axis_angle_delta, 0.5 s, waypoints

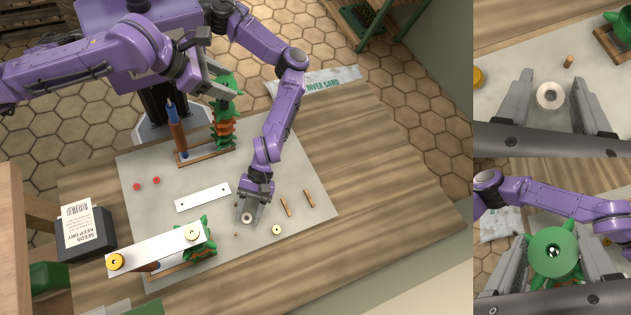R 436 100 319, 16 75 -64, 98 -20 0, 53. L 690 59 44, 59 -49 -64, -64 -77 0, 43. Base. Camera 785 -66 786, -34 22 -91, 42 91 6

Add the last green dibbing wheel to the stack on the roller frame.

right position: 0.0 0.0 -3.7; rotation: -0.09 -0.36 0.93 0.1; gripper: 4.3
left position: 0.0 0.0 -0.9; rotation: 0.07 -0.80 0.59 0.1
